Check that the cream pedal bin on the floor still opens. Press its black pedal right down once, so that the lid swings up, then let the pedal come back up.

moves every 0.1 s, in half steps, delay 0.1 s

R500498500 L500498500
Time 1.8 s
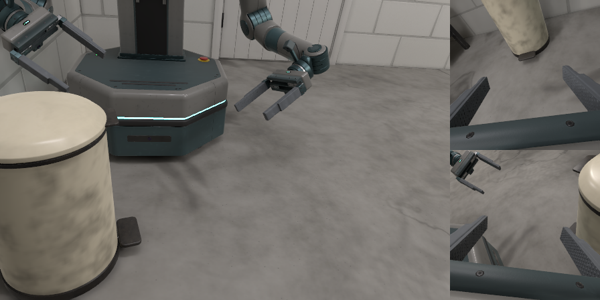C531 R422571450585550484461539417128e349556542 L526594461430545445451526583128e533555572

R500504500 L500504500
R500518500e500518500 L500518500e500518500
R500536500e500536500 L499536502e500536500
R499556502e501552503 L499556502e498552499
R499564502e501558503 L499564502e498558499
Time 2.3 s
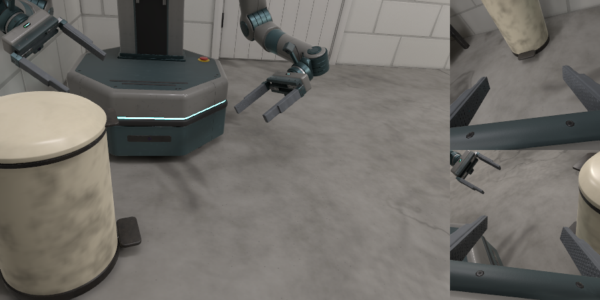C531 R422575450585550484461539417128e349560542 L526597461430545445451525583128e532559572

R499564502e501558503 L500564500e498560499
R500562500e502558501 L500560500e500560500
R500554500e500558500 L500552500e500558500
R500540500e498554496 L500540500e502554504
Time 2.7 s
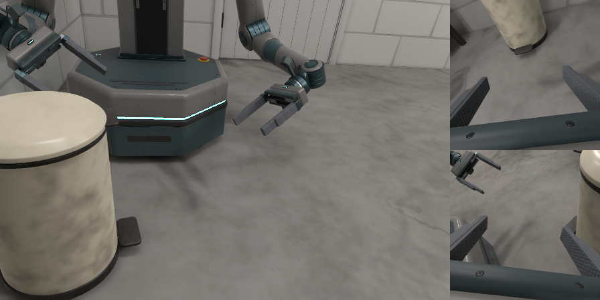C531 R422585450585550484461539417128e349569542 L526607461430545445451525583128e532568572

hold
hold
hold
hold
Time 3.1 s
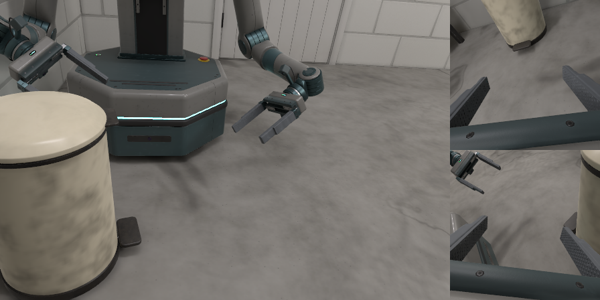C531 R422589450585550484461539417128e349573542 L526611461430545445451525583128e533573572

L489502491504498498468
L478506478510494494460
L459510459518490490460
L442512445525486485460
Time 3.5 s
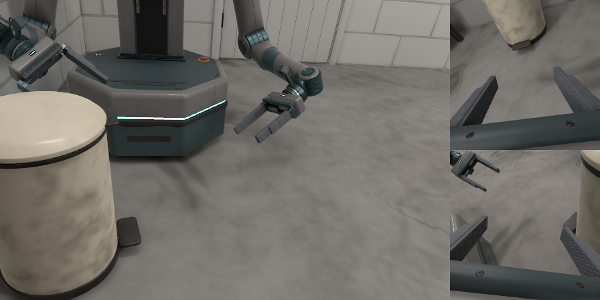C531 R422589450585550484461539417128e349573542 L524612459431547445450524583075e531573571

L425512430529484482460
L413510419530482481460e445524432
L407510413532482482467
L402510410532482482500
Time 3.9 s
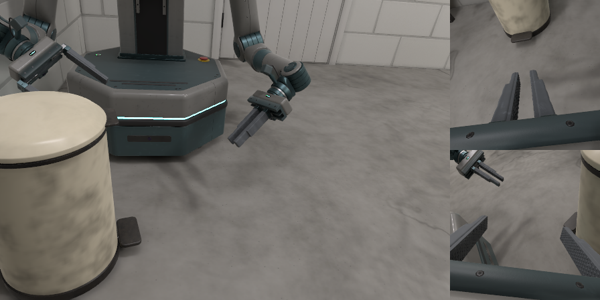C531 R422589450585550484461539417128e349573542 L513614449441561448445516582000e524576562

L401510411530482481500
L399510412529482482500
L398512414527482481500
L398516414526484483500
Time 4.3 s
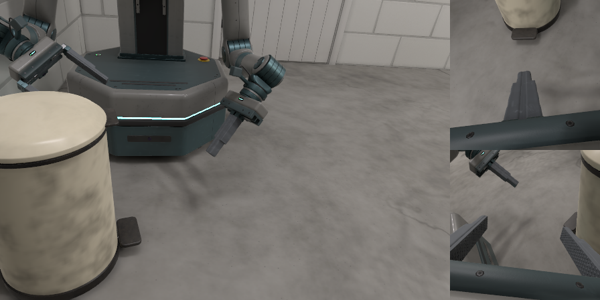C531 R422589450585550484461539417128e349573542 L497616435452575454439508578000e512579546

L397520416526484483500
L398524421525486485500
L403524429523486485500
L412524436519488488500
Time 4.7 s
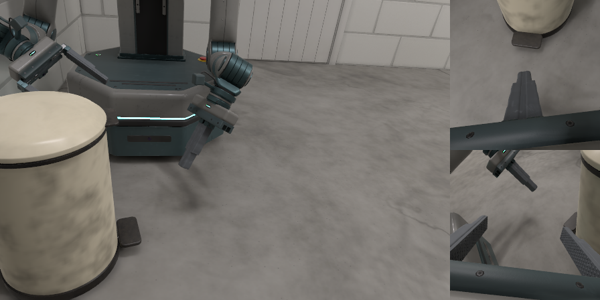C531 R422589450585550484461540417128e349573542 L481620423462584462433503574000e499577529

L427520450515490490500
L442518461511494493500
L463510476508496495500
hold
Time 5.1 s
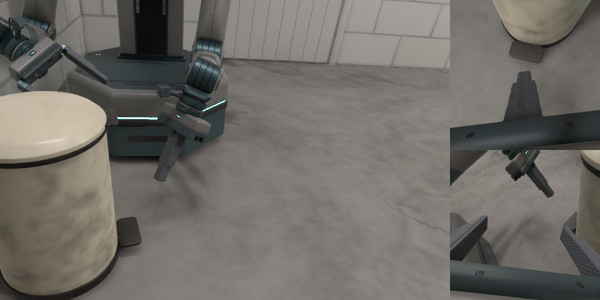C531 R422589450585550484461540417128e349573542 L470623415468589468429500571000e490574520

hold
hold
L500500500500500500500
hold
hold
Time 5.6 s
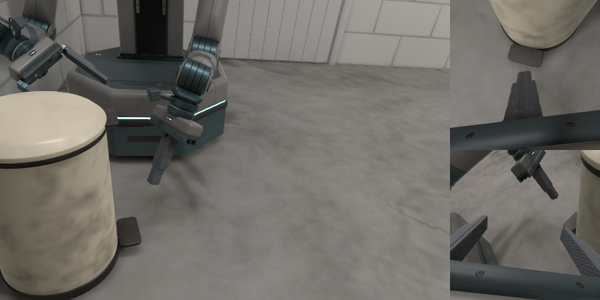C531 R422589450585550484461540417128e349573542 L468624414469590469429500570000e489574519

L491512492e504498493
L482526483e516496484
L468548467e520492470
L458562457e514486457
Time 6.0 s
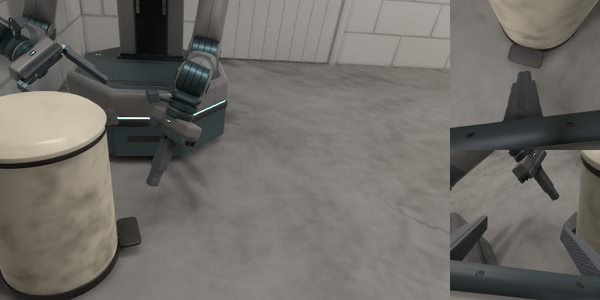C531 R422589450585550484461540417128e349573542 L467626412469590469429500570000e491574517

L452572451e508482447
L450576452e506478443
L455576457e502478445
L466572466
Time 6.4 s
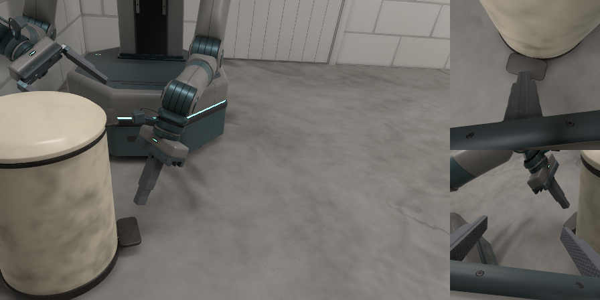C531 R422589450585550484461540417128e349573542 L459638405470590469429500570000e492570508

L478562478
L487554487
L495546492
L498544496
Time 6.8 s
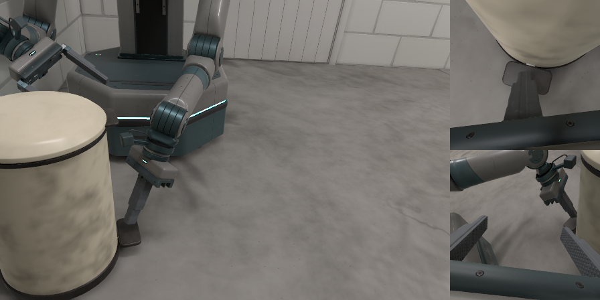C531 R422589450585550484461540417128e349573542 L456648401469590469429500570000e491568503

L500542500
L500540500
L499550502
L499558502
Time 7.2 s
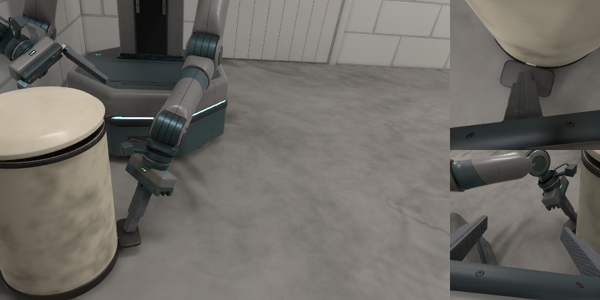C531 R422589450585550484461539417128e349573542 L456652401469590469429500570000e490567501

L499560502
L501558503
L501546503
hold
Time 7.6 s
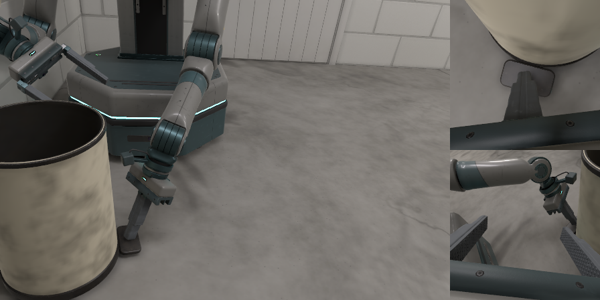C531 R422589450585550484461539417128e349573542 L455658400469590469429500570000e490565498

hold
hold
hold
hold
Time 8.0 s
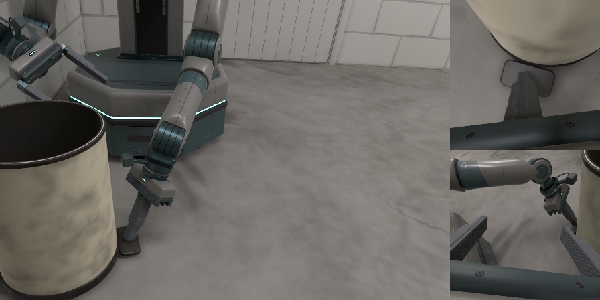C531 R422589450585550484461539417128e349573542 L455658400469590469429500570000e490565498

hold
L501520505
L501506505
L501494505
L501482505
